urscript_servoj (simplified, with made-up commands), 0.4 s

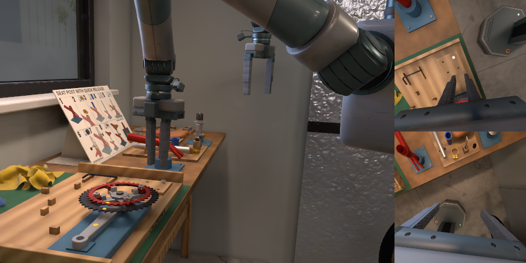R joints 111 32 -91 113 -70 93 -99, 510 -113 1087, 0 0 -100, 0 -100 0, 128. L joints -40 131 17 122 104 -50 -25, 485 386 914, 0 1 -100, -96 -30 0, 26. Torso joints 670. Camera -173 958 1158, 66 -73 -18, -73 -68 4
right: servoj([1.9413, 0.5636, -1.5882, 1.9765, -1.2137, 1.6148, -1.7227])
right: rq_move(0)
left: servoj([-0.7032, 2.2871, 0.3022, 2.1281, 1.8118, -0.8752, -0.4356])
left: rq_move(203)
set_torso([0.670])

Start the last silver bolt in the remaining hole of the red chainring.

right: servoj([1.9428, 0.5637, -1.5868, 1.9771, -1.2115, 1.6151, -1.7219])
left: servoj([-0.8942, 2.4186, 0.4091, 2.0616, 1.7840, -0.7815, 0.4029])
left: rq_move(201)
